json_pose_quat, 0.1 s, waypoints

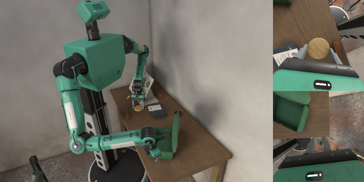R 539 -150 178, 1 22 -98, 86 -50 -10, 28. L 130 267 126, 6 -20 -98, -95 -33 1, 76. Base. Camera 910 -731 1016, -54 68 -50, 81 57 -9
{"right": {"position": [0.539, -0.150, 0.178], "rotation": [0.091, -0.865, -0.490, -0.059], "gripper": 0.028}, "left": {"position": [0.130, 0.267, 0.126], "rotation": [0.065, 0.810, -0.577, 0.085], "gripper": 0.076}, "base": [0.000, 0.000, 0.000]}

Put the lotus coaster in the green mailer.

{"right": {"rotation": [0.091, -0.867, -0.486, -0.065]}, "left": {"position": [0.173, 0.233, 0.128], "rotation": [0.055, 0.867, -0.486, 0.093], "gripper": 0.066}, "base": [0.000, 0.000, -0.001]}
